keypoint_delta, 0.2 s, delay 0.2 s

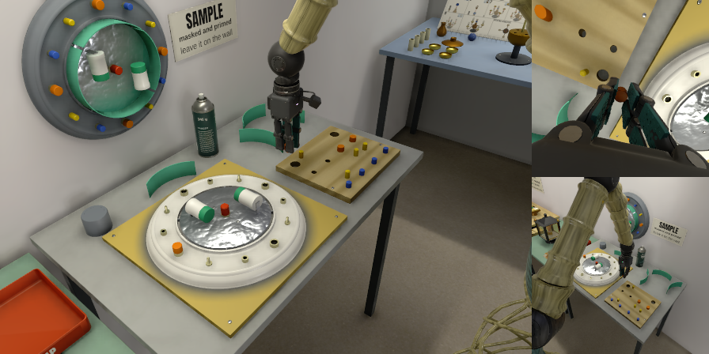R 41 594 964, 2 100 -1, -52 0 -86, 18. Base. Camera 691, -2 59 81, 100 3 0

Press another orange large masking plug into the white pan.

R408500460490500484508500514 B500500500
